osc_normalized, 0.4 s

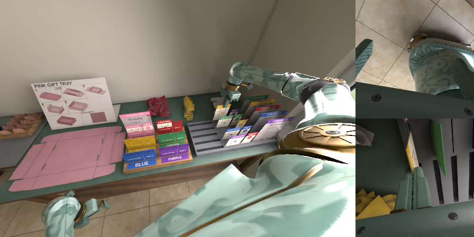R 412 -557 965, 0 0 -100, -93 37 0, 0. L 346 264 736, 0 0 -100, 0 -100 0, 110. Base. Head -32 48. Camera 113 -42 1434, 57 -35 -74, -53 -85 0

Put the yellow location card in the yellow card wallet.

[0.105, 0.531, 0.192, 0.000, 0.000, 0.000, 1.00, 0.000, 0.000, 0.000, 0.000, 0.000, 0.000, -1.00, 0.000, 0.000, 0.000, 0.000, 0.000]
